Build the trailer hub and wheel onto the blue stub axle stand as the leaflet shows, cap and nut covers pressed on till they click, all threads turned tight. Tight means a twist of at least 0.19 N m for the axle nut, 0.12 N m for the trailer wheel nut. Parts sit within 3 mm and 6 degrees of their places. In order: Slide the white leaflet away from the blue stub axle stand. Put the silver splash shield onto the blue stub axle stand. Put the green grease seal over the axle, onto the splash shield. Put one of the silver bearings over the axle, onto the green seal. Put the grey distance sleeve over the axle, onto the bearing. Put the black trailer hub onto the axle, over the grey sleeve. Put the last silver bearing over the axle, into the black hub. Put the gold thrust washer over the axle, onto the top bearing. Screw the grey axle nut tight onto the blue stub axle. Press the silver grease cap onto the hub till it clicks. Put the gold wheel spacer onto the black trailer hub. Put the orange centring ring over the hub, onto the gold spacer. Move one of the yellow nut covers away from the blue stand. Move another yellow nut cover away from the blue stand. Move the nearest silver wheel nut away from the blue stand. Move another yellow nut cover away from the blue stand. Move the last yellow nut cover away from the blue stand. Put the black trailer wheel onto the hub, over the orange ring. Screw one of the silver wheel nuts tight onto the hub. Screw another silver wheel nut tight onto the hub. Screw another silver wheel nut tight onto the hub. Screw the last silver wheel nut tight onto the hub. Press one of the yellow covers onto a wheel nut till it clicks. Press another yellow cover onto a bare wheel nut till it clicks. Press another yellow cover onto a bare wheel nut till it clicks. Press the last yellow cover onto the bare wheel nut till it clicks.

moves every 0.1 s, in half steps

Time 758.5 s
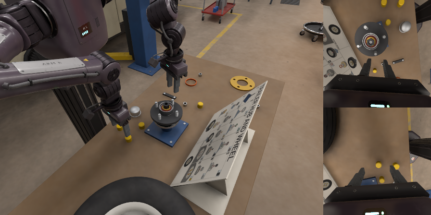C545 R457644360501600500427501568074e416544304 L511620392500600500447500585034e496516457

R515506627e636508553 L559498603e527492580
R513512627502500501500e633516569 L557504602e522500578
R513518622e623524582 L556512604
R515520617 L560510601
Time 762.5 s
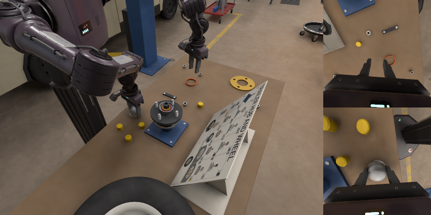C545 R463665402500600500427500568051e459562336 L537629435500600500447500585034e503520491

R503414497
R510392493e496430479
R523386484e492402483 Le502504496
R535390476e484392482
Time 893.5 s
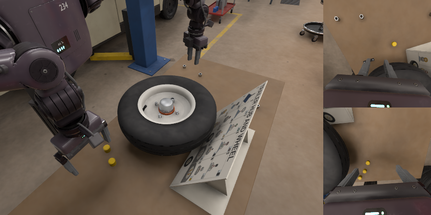C545 R449617313499600501445500416110e392527270 L537620440500600499556499417039e485525488

L550538599500476500500e497540525
L549542597500476500500e501540518
L547552596501474498500e505540509
L545560590501474498500e512546499
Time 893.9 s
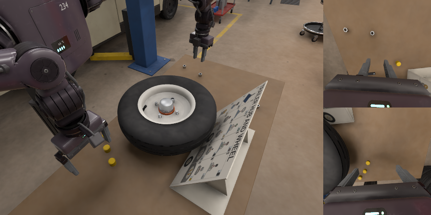C545 R449617313499600501445500416110e392527270 L548630462500600499571499430039e484533492

L540570582501476498500e513554495
L533578572501476498500e517556486
L526586554501478498500e521562479
L519586535501480498500e519564471
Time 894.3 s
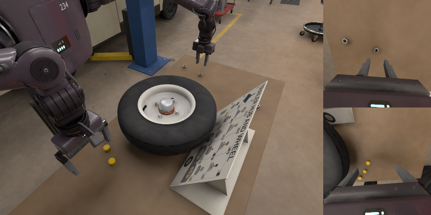C545 R449616313499600501445500416110e392527270 L555648476500600499582500443039e488546490

L508570517501484498500e516546474
L503546503501490498500
L498520499
L496504498
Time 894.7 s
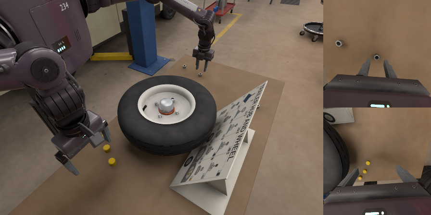C545 R449617313499600501445500416110e392527270 L556657478500600500586500448039e490553487

L497498497498500499500
hold
hold
L498496499
hold
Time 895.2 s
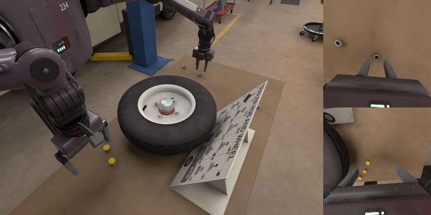C545 R449617313499600501445500416110e392527271 L556657478500600499586499448039e490553487

L496496498
L495496496
R498500499
hold
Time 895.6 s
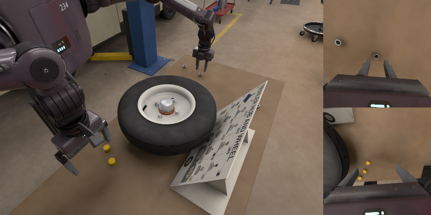C545 R449617313499600501445500416110e392527271 L556657477500600499586499448039e489552487

hold
hold
L497518503500504500500
L497536507500506500500
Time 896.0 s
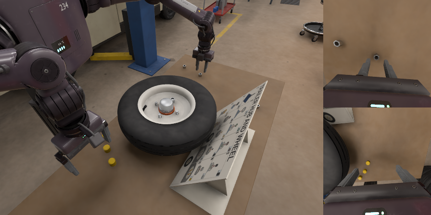C545 R449617313499600501445500416110e392527271 L556660478500600499585499447039e490553487

L497540507500504500500
L498532504
L498518499
hold
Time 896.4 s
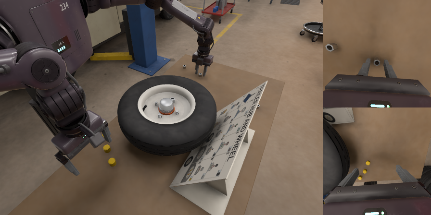C545 R449617313499600501445500416110e392527271 L556666479500600499584499446039e491558484

L496496500
L496496500501500498470
hold
hold
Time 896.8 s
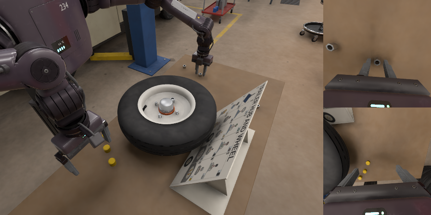C545 R449617313499600501445500416110e392527271 L556666479501600499584499446037e490557485

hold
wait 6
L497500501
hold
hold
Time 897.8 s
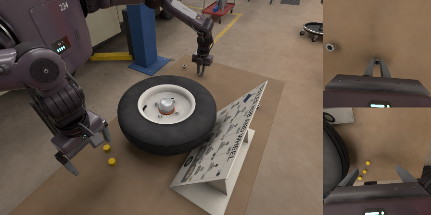C545 R449617313499600501445500416110e392527271 L556666479501600499584499446018e491557484

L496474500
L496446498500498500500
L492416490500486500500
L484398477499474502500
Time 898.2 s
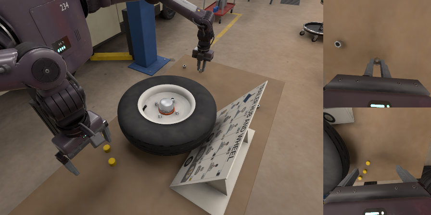C545 R449617313499600501445500416110e392527271 L556656478501600499586499450019e488552489

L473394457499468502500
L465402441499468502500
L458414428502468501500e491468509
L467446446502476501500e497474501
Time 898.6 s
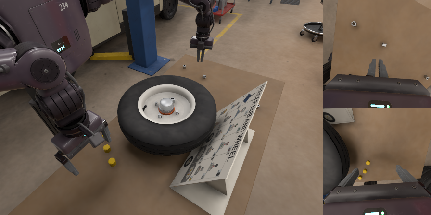C545 R449617313499600501445500416110e393527270 L549634466501600499596499471008e484544496

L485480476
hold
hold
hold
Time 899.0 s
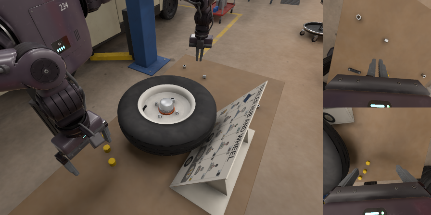C545 R449617313499600501445500416110e392527271 L548632463501600500597499476008e484542496

hold
L501506503500518500503
L507516508502538501510
L515528511501558503500
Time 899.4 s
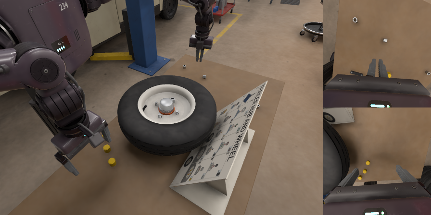C545 R449617313499600501445500416110e392527271 L548634464500600500593500462012e484542495

L518534513500572504512
L521536516500578504500
L519536515500578504506
L519536515501578503500
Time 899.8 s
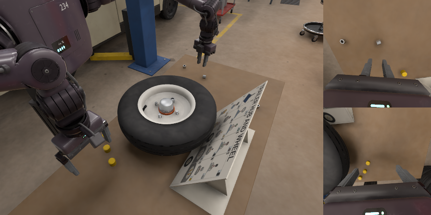C545 R449617313499600501445500416110e392527271 L553642467496600501558503418030e490544487

L519536517498578504506
L519536517498578504500
L519536515498578504506e525538450
L518534515498576505500e519550443
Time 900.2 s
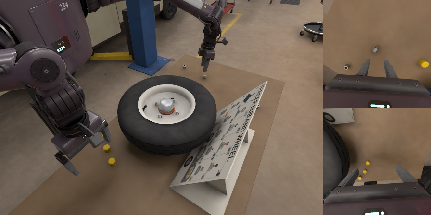C545 R449617313499600501445500416110e392527271 L558650470495600502509503400042e494549478

L514532513498570505500
L511524509497554503500
L507514508497536501500e511536457
L500504504500516500500e506526472
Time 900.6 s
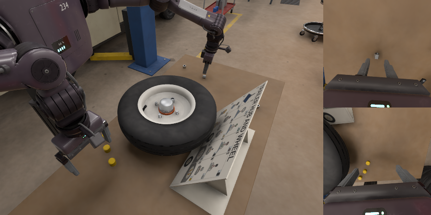C545 R449617313499600501445500416110e392527271 L562657473492600503461500408042e497557468

L496500500500504500503
hold
hold
hold
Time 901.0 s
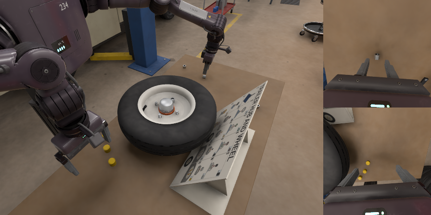C545 R449617313499600501445500416110e392527270 L562657473492600503460499409045e497558467

hold
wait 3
L494498499
L492498499
hold
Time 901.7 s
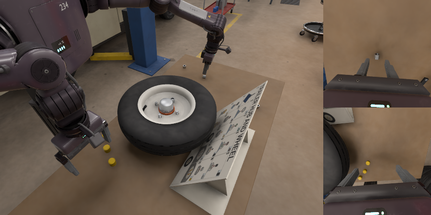C545 R449617313499600501445500416110e392527270 L561657473492600503460500408045e497558468

hold
hold
L496512500
L496526500
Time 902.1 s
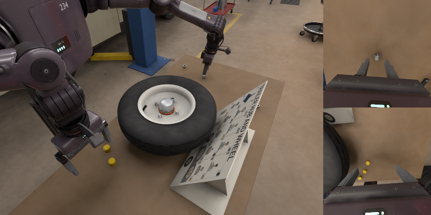C545 R449617313499600501445500416110e392527271 L561659473492600503460499408045e497559467

L496534498
L496534498
L496532500
L496526500
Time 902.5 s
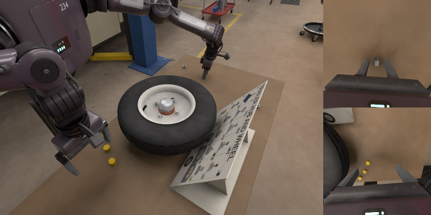C545 R449617313499600501445500416110e392527270 L562667473492600503460499408045e497567461

L495514498
hold
L496496500
L495496502500500500465
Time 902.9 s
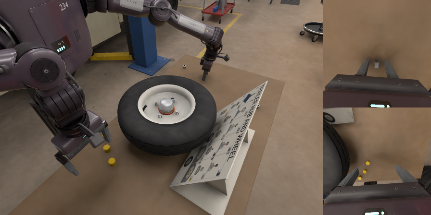C545 R449617313499600501445500416110e392527271 L562668473492600503460500408045e496569459

hold
L494498499
hold
hold
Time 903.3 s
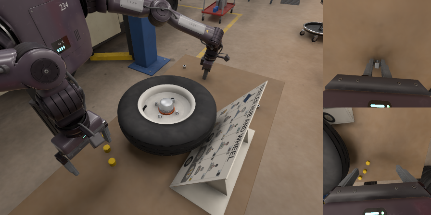C545 R449617313499600501445500416110e392527270 L562668473492600503460499408021e496569459

hold
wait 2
L493476501501498498500
L492458503504496495500
L493460506509488489500
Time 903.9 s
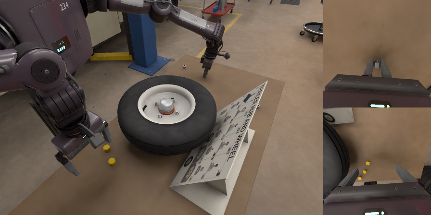C545 R449617313499600501445500416110e392527270 L562664473493600505461502408021e497564464

L492476507515478481500
L495486511518468469500
L498492510520464461500
L498496510519462458500
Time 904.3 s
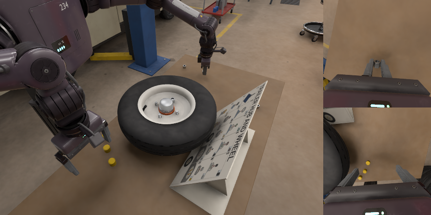C545 R449617313499600501445500416110e392527271 L561661476512598519485520403021e491557484

L498496510516460455500
L497496512515462452500
L497494512513464451500
L497492512510466449500e494506508
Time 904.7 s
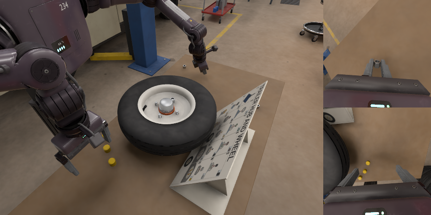C545 R449617313499600501445500416110e392527270 L561660478537586536522530407021e486558491

L497494512507466446500
L497492512505468445500
L497492512503472444500
L495492511502476446500
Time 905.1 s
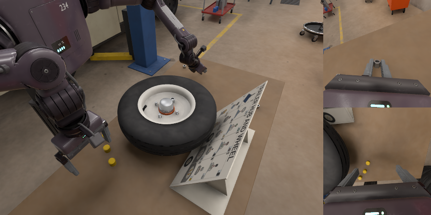C545 R449617313499600501445500416110e392527271 L561659481558564551554517417021e485561492

L493494510501480450500
L496508505501488463500
L497524503501494478500
L497530501
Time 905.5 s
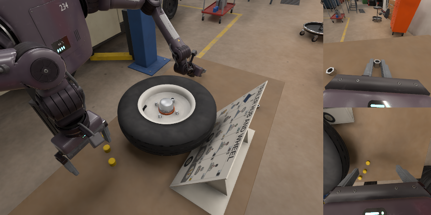C545 R449617313499600501445500416110e392527271 L560661482567546558565501424021e485567490

L498526499499500497500
L497518501
L497514501500500500500
hold
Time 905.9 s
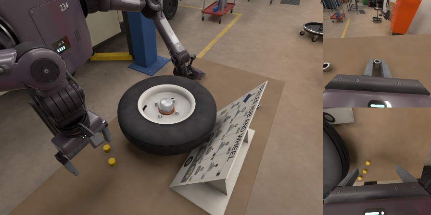C545 R449617313499600501445500416110e392527271 L560666482568545558565500424021e486570487

hold
L498502499
hold
L498500499500500500523
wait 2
